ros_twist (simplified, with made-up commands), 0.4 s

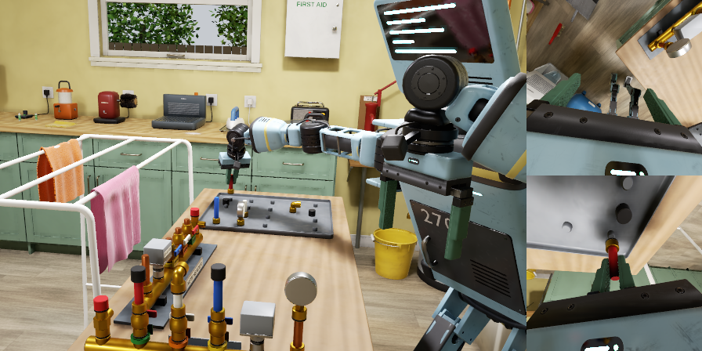R 213 -940 87, -6 -39 -92, 99 -15 0, 15. L 487 209 323, 0 0 -100, 0 -100 0, 110. Base. Camera 984 629 556, -49 -84 -25, -87 50 4

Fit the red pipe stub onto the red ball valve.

right_twist: {linear: {x: 0.000, y: 0.001, z: 0.031}, angular: {x: 0.00, y: 0.00, z: 0.00}}
right_gripper: {position: 0.006}
left_twist: {linear: {x: 0.000, y: 0.000, z: 0.000}, angular: {x: 0.00, y: 0.00, z: 0.00}}
left_gripper: {position: 0.110}
cmd_vel: {linear: {x: 0.000, y: 0.000}, angular: {z: 0.000}}
